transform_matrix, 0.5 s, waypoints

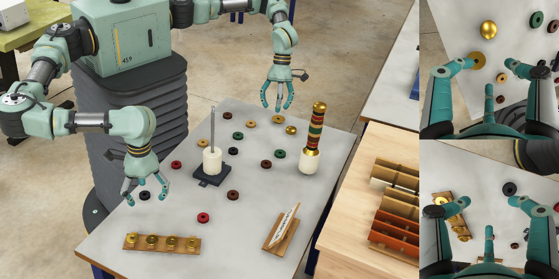R 503 -238 69, 0 0 -100, -14 99 0, 76, tips 0 -45 146, 40 23 146, -40 23 146. L 421 359 73, 23 -26 -94, 70 -62 35, 63, tips 0 40 147, 34 -20 147, -34 -20 147. Base. Camera 1256 -620 888, -62 50 -61, 62 78 1
right matrix: -0.991 -0.135 0.001 0.503 -0.135 0.991 0.003 -0.238 -0.001 0.003 -1.000 0.069; gripper: 0.076; thumb: 0.000 -0.045 0.146; index: 0.040 0.023 0.146; middle: -0.040 0.023 0.146
left matrix: 0.675 0.701 0.230 0.421 0.737 -0.622 -0.265 0.359 -0.043 0.348 -0.936 0.073; gripper: 0.063; thumb: 0.000 0.040 0.147; index: 0.034 -0.020 0.147; middle: -0.034 -0.020 0.147
base: 0.000 0.000 0.000

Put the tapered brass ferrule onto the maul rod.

right matrix: -0.991 -0.135 0.001 0.503 -0.135 0.991 0.003 -0.238 -0.002 0.003 -1.000 0.069
left matrix: 0.044 0.961 0.273 0.423 0.996 -0.020 -0.090 0.364 -0.081 0.276 -0.958 0.061; gripper: 0.064; index: 0.035 -0.020 0.147; middle: -0.035 -0.020 0.147
